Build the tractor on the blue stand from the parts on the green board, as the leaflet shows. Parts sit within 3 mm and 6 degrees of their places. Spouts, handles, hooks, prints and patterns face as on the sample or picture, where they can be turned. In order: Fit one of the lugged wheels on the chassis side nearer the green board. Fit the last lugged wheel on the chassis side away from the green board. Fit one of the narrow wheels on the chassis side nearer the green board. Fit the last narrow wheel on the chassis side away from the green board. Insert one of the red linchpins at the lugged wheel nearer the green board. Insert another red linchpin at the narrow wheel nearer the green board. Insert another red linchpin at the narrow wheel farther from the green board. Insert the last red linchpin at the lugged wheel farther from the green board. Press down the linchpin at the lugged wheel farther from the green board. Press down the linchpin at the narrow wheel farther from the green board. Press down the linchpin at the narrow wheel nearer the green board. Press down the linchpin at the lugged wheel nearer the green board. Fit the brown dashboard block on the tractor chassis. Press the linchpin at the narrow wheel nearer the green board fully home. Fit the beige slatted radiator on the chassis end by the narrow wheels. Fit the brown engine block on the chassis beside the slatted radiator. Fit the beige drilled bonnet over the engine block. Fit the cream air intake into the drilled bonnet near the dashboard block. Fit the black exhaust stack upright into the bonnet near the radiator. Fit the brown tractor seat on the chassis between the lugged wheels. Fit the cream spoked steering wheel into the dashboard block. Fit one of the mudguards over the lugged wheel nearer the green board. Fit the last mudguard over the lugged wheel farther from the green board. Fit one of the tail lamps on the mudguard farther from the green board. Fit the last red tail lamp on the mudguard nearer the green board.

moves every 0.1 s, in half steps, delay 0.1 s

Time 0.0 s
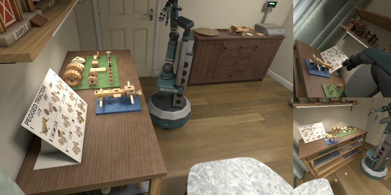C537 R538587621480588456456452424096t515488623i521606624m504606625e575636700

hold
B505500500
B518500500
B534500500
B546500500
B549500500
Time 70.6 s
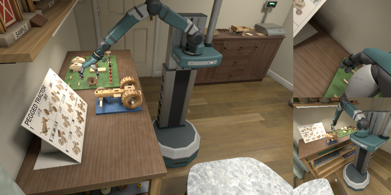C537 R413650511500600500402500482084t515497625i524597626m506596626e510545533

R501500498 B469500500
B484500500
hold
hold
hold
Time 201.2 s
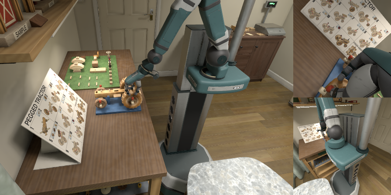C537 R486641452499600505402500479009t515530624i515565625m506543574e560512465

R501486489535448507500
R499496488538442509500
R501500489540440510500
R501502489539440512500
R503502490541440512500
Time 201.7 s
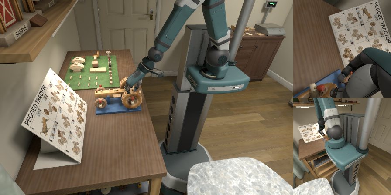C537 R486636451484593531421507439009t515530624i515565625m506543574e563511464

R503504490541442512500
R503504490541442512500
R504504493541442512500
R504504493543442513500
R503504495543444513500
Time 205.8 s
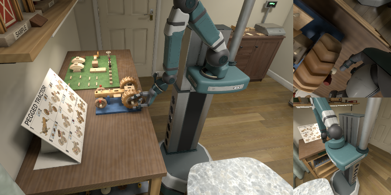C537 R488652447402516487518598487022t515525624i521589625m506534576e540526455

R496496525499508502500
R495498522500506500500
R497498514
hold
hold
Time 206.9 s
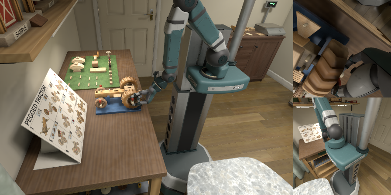C537 R488651452402516492517598486010t515536625i521587625m506534576e541525458

Rt504526490i499485499
Rt503521491i499482499
Rt503516493i499481498
Rt502512494i499481498
Rt502508496
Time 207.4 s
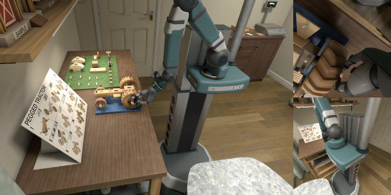C537 R488651452402516492517597486001t516544624i521584625m506535576e541525458

Rt502506497
Ri498482498
Rt502508496i498484498
Rt502494499i499500500
Rt504484500i501515500
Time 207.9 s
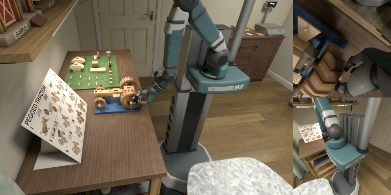C537 R488651452402516492517597486000t517545622i520574625m506535576e541525458

Rt501479502i503520500
Rt498483502i503520499
R500500500t495485501i501506499
Rt494491501i499498500
Rt498500501i499494501
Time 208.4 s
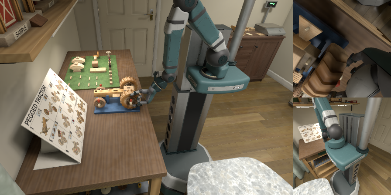C537 R488651452402516492517598486030t515520624i522595624m506534576e541525458

Rt500505500
Rt502506500
Rt501504500i500499500
hold
hold
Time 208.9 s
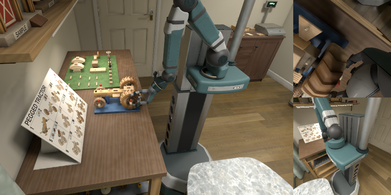C537 R488651452402516492517598486023t515524624i521589625m506534576e541525458

hold
R501502485500496500500
R502500470500492500500
R498482470500492500500
R490460477500494500500
R473436486500498500500
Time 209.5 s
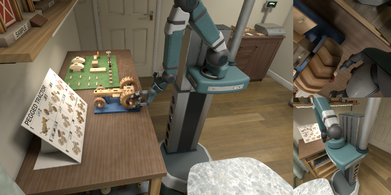C537 R487650447402516488517598487022t515524625i521589625m506534576e542524456

R453420491
R429426497500504500500
R410442500500506500500
R397466502500506500500
R393482502500506500500
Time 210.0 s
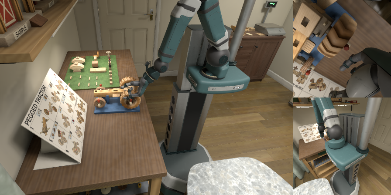C537 R473633445402516489517598486022t515524625i521589625m506534576e555515460

R393498505500506500500
R398510505
R411530505500504500500
R428550503
R456566502
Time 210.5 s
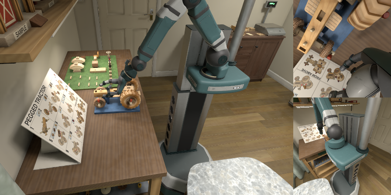C537 R446633446402516494517598486022t515524625i521589625m506534576e543523459

R481574501
R496578503499500502500
R502574501
R502562501500500500500
R501544498
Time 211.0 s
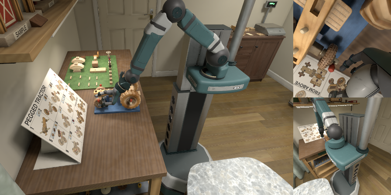C537 R440652447401516495516598486022t515524625i521589625m506534576e529537458

R503524499
hold
hold
R500500500
R499500502
R499500511501502503500
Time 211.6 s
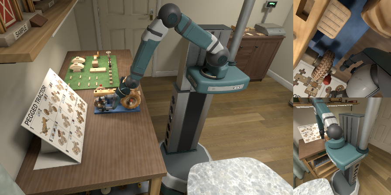C537 R440658447401516495516598486022t515524625i521589625m506534576e526542457

R499500520499504506500
R499500524
R497498523499504502500
R499498515
R499498506
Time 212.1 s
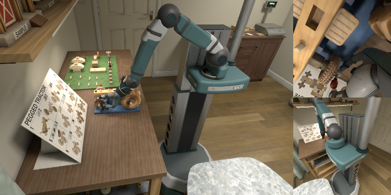C537 R440658451401513497513598485022t515524625i521589625m506534576e525542459

R499500502500500500500
hold
Rt500508500i500493500
Rt501519498
Ri500495500
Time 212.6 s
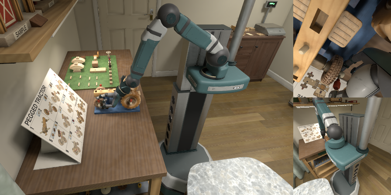C537 R439658452401513498513598485020t515526625i521588625m506534576e525542459

Rt502521496i500494500
Rt503526493i499491500
Rt505529489i499487500
Rt506528488i499484499
Rt506524490i499480499
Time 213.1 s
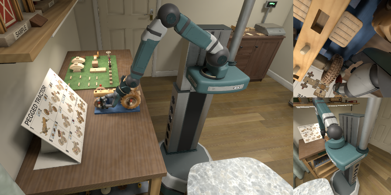C537 R439657452401513498513598485004t515542624i521588625m506535576e525542459

Rt504519491i499480498
Rt504514493i500480498
Rt503510495i500480498
R502500501t502507496i500480498
Rt501508496i500480498
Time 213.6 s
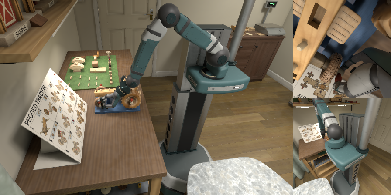C537 R439658452401513498513598485002t516543624i521585625m506535576e525542459

hold
Rt501503497i500491500
Rt501487498i500497500
Rt503489497i500502500
Rt503485498i499506500
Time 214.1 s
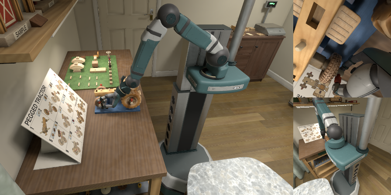C537 R439658452401513498513598485005t517538622i521583626m506534576e525542459

Rt499490501i499510500
Rt497496502i499510499
Rt497500502i500504499
Rt498502502i500497500
Ri501495500
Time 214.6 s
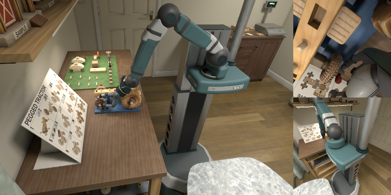C537 R440657452401513498513598485025t516525623i520595625m506534576e525542459

Rt499500501
Ri500498500
Ri500499500
hold
R501500498
R502502488500498500500
R503502472500494500500
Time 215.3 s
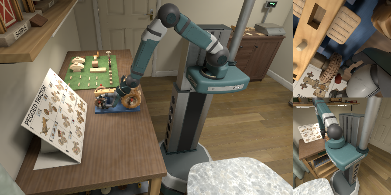C537 R440658452401513498513598485022t515525624i521589625m506534576e525542459

R506488463500492500500
R507470456500492500500
R512460439500488500500
R518460414502482501500
R522466398501480503500
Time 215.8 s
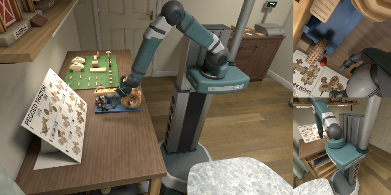C537 R442652439401513489514598486022t515525624i521589625m506534576e529539455

R522470394501480503500
R523474392499480502500
R521474391501478503500
R522474390501478503500
R524474390501480503500
